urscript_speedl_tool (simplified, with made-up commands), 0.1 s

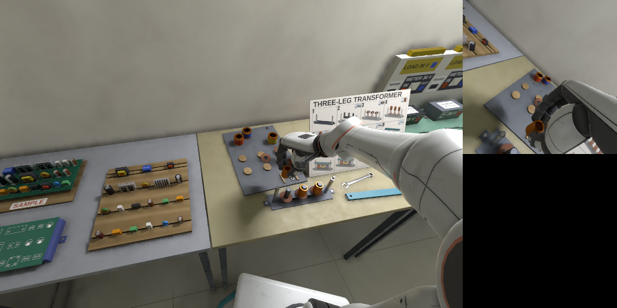R 200 581 473, 0 100 2, -40 -2 92, 20, tips 22 44 176, 34 86 178, 9 86 179, -14 61 80, -31 59 73. Base. Camera 711, 0 73 68, 100 0 0

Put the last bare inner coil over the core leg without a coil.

speedl(in_tool([0.045, -0.112, 0.003, -0.03, 0.01, -0.03]), a=5)
rq_move(245)
set_thumb([0.000, 0.000, 0.000])
set_index([0.000, 0.000, 0.000])
set_middle([0.000, 0.000, 0.000])
set_ring([0.000, 0.000, 0.000])
set_little([0.000, 0.000, 0.000])
set_base([0.000, 0.000, 0.00])
